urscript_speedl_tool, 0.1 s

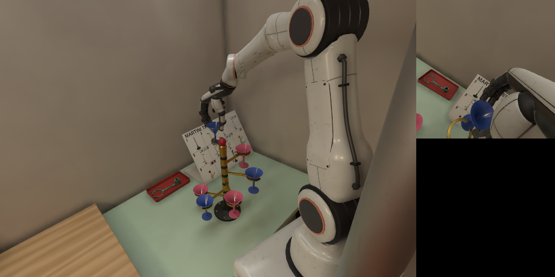R -12 416 894, 0 100 0, -64 0 76, 62, tips 21 22 177, 34 105 178, 9 107 178, -14 57 90, -30 56 81. Base. Camera 790, -4 48 88, 100 9 0

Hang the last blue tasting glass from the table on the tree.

speedl(in_tool([0.049, -0.097, 0.034, 0.00, 0.00, 0.00]), a=5)
rq_move(145)
set_thumb([0.000, 0.000, 0.000])
set_index([0.000, 0.000, 0.000])
set_middle([0.000, 0.000, 0.000])
set_ring([0.000, 0.000, 0.000])
set_little([0.000, 0.000, 0.000])
set_base([0.000, 0.000, 0.00])
